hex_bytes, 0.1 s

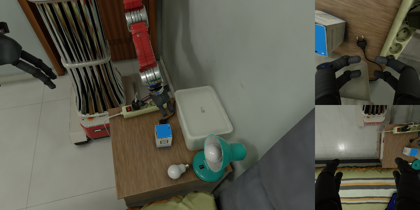R -362 398 367, 0 100 0, 97 0 23, 126, tips 18 -74 147, 18 74 147, -18 74 147, -18 -74 147. L 37 729 531, 23 97 10, -47 2 89, 28, tips 18 22 131, 18 -22 131, -18 -22 130, -18 22 130. Camera 816, 1 80 60, 100 -1 0

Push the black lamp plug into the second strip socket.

8008008008008008000008008008008008008008008008008008008007FC7E38DE7FE7E97F0C69800800800800800800800800800800800800
